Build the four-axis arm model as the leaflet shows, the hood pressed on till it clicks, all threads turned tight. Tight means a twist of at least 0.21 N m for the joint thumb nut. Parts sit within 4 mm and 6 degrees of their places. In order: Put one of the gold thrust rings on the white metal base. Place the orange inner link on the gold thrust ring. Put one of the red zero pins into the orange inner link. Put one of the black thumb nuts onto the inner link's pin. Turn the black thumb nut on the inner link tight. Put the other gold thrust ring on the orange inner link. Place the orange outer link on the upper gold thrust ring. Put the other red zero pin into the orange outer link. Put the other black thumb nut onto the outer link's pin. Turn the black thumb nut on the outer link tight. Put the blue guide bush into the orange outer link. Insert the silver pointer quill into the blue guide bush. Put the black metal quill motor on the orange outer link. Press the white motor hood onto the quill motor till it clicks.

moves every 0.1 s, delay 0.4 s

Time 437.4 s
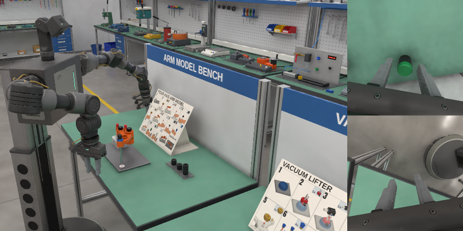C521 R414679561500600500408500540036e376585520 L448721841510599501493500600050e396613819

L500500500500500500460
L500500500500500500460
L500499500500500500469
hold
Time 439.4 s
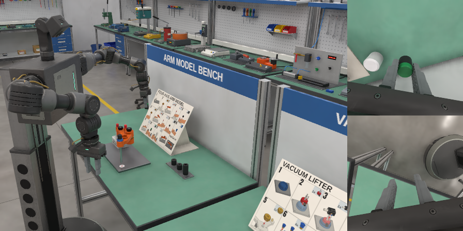C521 R414678561500600500408500540036e376585521 L447701828511599500506499600027e383608824

L494481445499513501500
L494482445499512501500
L495482445499512501500
Re500500500 L495482444499513501500e532490488
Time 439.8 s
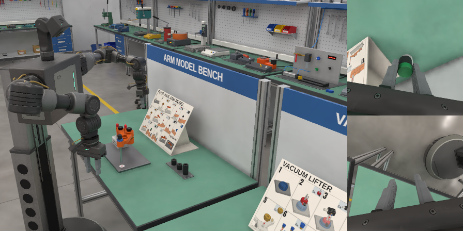C521 R414679561500600500408500540036e376585521 L445693803510599498527499596027e383608824

L494482445499513501500e535487486
L495481445500513500500e540484481
R500500500 L494482444500513501500e544475476
L494482445499512501500e543467471
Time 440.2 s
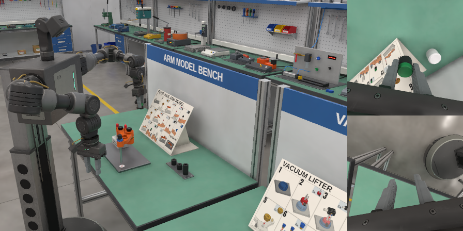C521 R414679561500600500408500540036e376585521 L442685780510599496543499590027e391606821

L494481445499512501500e543459463
L493481445500513501500e543459458
L493481446500513501500e540464454
L494481445499512500500e536470451
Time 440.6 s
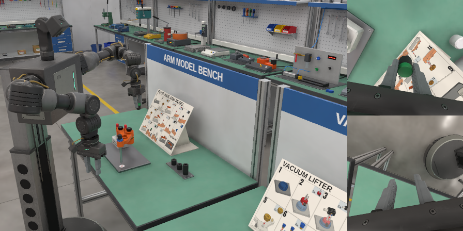C521 R414679561500600500408500540036e376585521 L440677758509599495559499581027e408599814

L494482445499512500500e532472450
L493482445499513501500e528474447
L493481445500513501500e524474446
L494481446500512500500e519477446
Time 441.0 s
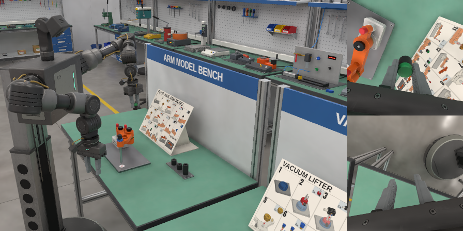C521 R414679561500600500408500540036e376585521 L438669735507600494573499569027e425583797

L494481446499512500500e514479447
L494482447499513500500e510481449
L494482446499513500500e507482448
L494484446500513500500e505485448
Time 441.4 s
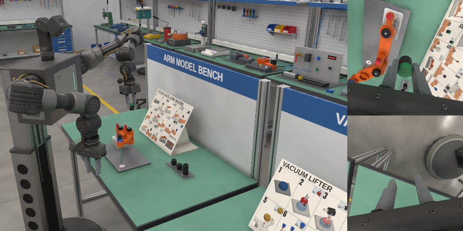C521 R414679561500600500408500540036e376585521 L436662713506600492584500555027e438571775

L495492446500512500500e505493447
L495505448500512500500e507503448
L496524459499512500500e510516455
L497540473499512500500
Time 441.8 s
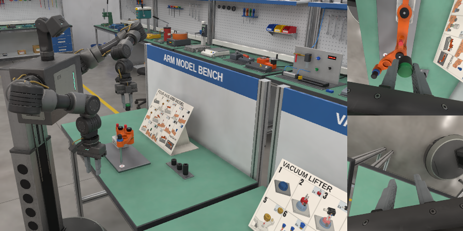C521 R414679561500600500408500540036e376585521 L433654690504599491592500538027e442563752

L499546489499511500500
L500542498499509500500
L500531501499506500500
L499521501
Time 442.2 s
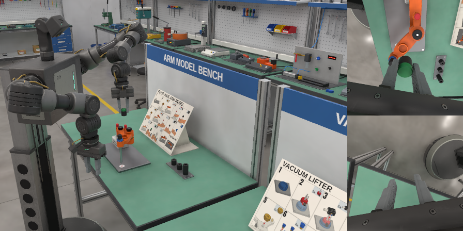C521 R414679561500600500408500540036e376585521 L431656669502600491598500521027e445563730

L499510501
hold
L500500501
hold
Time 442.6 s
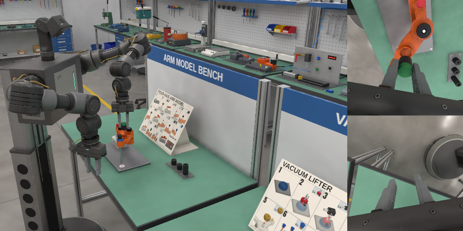C521 R414679561500600500408500540036e376585521 L431673666500599490600500508027e450577724

hold
L500507501
L500514501
L500516500
L500513500
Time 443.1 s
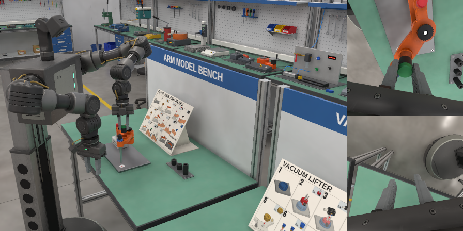C521 R414679561500600500408500540036e376585521 L431675666501599490600500508027e451579724

L500511500
L500509500
L500506501
hold
